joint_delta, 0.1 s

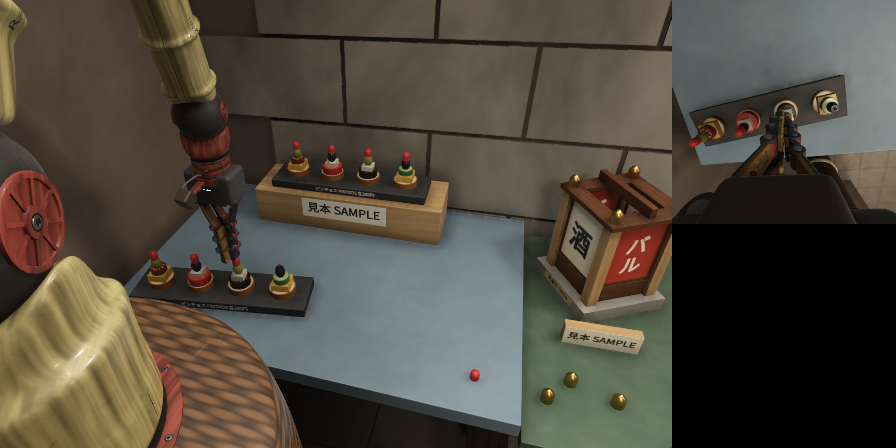R joints -22 31 41 88 0 20 21, 520 195 116, 1 0 -100, 1 -100 0, 0. Torso joints 416. Base. Camera -76 -282 685, 75 32 -58, 36 -93 -5

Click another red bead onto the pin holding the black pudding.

R500516503489501493499500 B500500500
